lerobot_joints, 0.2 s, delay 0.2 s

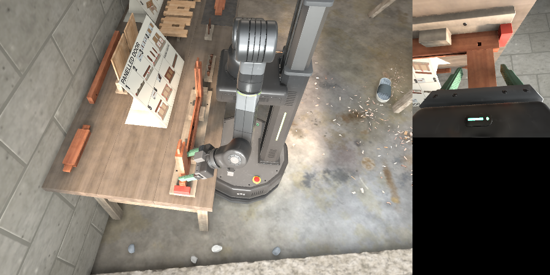R joints -91 61 99 -74 58 157, 248 484 891, 81 -2 -58, 2 100 0, 89. Torso joints 527. Base. Camera 98 979 1849, 8 -55 -83, -99 -11 -2
{"j1.pos": -91.3, "j2.pos": 61.4, "j3.pos": 99.0, "j4.pos": -74.2, "j5.pos": 57.6, "j6.pos": 156.7, "grip.pos": 81, "t1.pos": 527.1, "forward.pos": 0.0, "left.pos": 0.0, "turn_left.pos": 0.0}

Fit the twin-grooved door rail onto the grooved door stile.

{"j1.pos": -92.3, "j2.pos": 60.7, "j3.pos": 99.1, "j4.pos": -72.9, "j5.pos": 58.1, "j6.pos": 156.1, "grip.pos": 83, "t1.pos": 527.1, "forward.pos": -0.1, "left.pos": -0.1, "turn_left.pos": 0.0}
